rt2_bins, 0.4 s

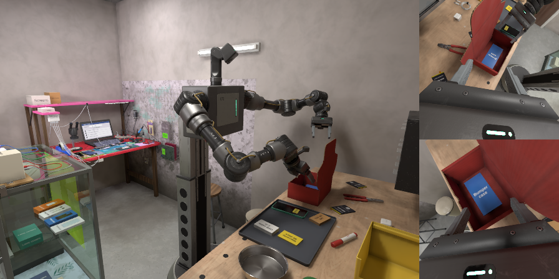R 536 78 122, 29 61 -74, 90 -43 1, 91. L 540 347 286, 20 -68 -71, -96 -29 0, 70. Base. Camera 824 -1093 571, -58 78 -23, 80 60 0

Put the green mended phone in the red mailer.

0 121 84 128 128 127 70 45 128 128 128 128 128 128 93 128 128 128
